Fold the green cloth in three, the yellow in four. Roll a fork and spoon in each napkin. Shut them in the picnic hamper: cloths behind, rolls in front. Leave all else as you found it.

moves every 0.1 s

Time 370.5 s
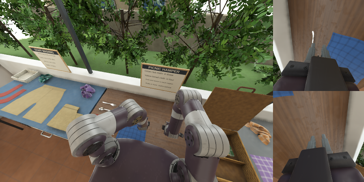C548 R564699325513587548523450584024e557582311 L518700338513587548478550416024e494584296 E515548

B504552501
B503546501
B503540500
B502534500
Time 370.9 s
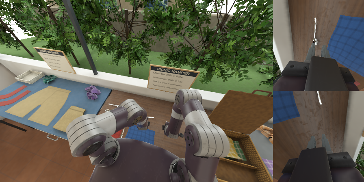C548 R565699325513587548523450584024e558582311 L518700338513587548478550416024e495584296 E515548

B502528500
B501521500
B501514500
hold
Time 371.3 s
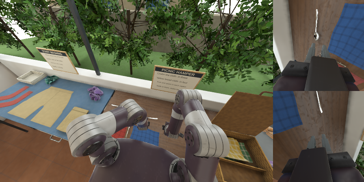C548 R565699325513587548523450584024e558582311 L518700338513587548478550416024e495584296 E515548

hold
hold
hold
hold
